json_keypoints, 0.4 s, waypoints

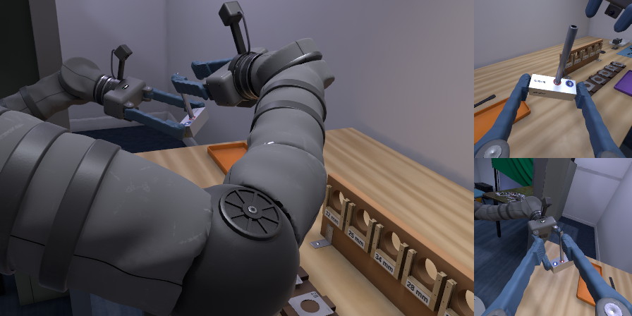R 590 -94 289, 13 97 -21, 92 -4 38, 30. L 647 -19 181, 44 -87 -20, -89 -41 -20, 79. Camera 91 -671 471, 67 62 -40, 69 -72 4
{"right": {"points": [574.5, -210.7, 313.9, 567.0, -93.4, 279.3, 613.2, -95.4, 298.4]}, "left": {"points": [593.3, 85.9, 205.8, 602.5, -39.0, 171.7, 690.7, 1.4, 191.0]}}

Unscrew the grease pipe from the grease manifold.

{"right": {"points": [578.9, -187.1, 307.2, 571.8, -69.1, 274.6, 618.1, -71.8, 293.2]}, "left": {"points": [579.9, 84.6, 232.6, 585.5, -40.6, 206.2, 666.2, -10.0, 229.3]}}
